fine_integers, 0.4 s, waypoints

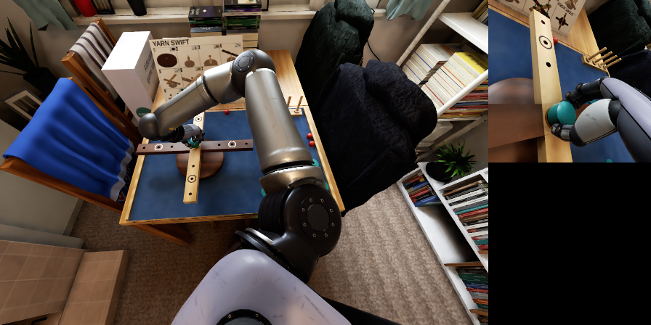R 489 -255 134, 1 0 -100, -6 -100 0, 24, tips 10 21 104, 20 58 105, 4 57 105, -8 36 47. Base. Head -52 59. Camera 93 -55 666, 32 -40 -86, -78 -62 0
48898,-25504,13424,31381,-970,121,2400,1024,2076,10404,1965,5756,10524,441,5715,10470,-821,3586,4692,0,0,0,-9016,10329

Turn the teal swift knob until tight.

48915,-25514,13524,31340,-2063,113,1034,1079,2079,10400,1965,5651,10522,452,5619,10471,-819,3589,4684,-3,-2,-2,-9021,10312
